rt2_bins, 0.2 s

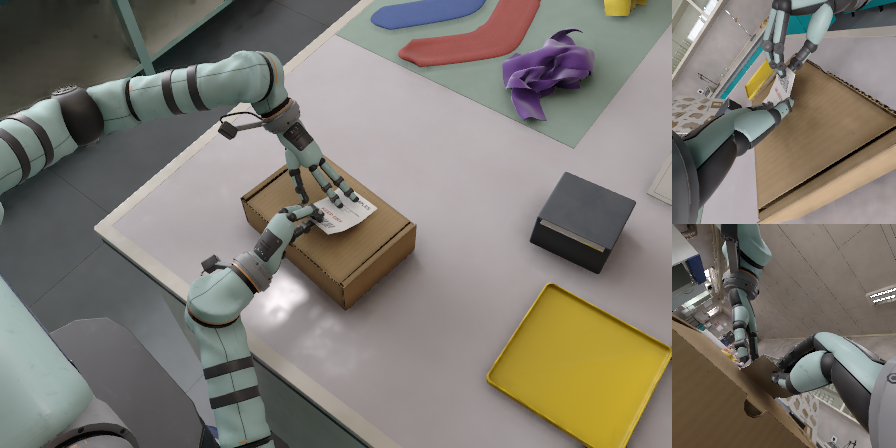R 487 -8 108, 86 -2 -50, 50 0 86, 0, tips 13 36 103, 17 44 104, 4 46 104. L 552 76 66, 0 -2 -100, -11 99 -2, 40, tips 58 -73 73, 29 -120 81, 5 -132 82. Base. Camera 140 -480 924, 37 44 -82, 71 -70 -6

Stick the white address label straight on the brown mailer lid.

0 128 128 127 128 128 128 254 128 128 128 128 128 128 128 128 128 128 129 119 128 128 128 127 128 128 128 128 128 128 128 128 128 128 128 128
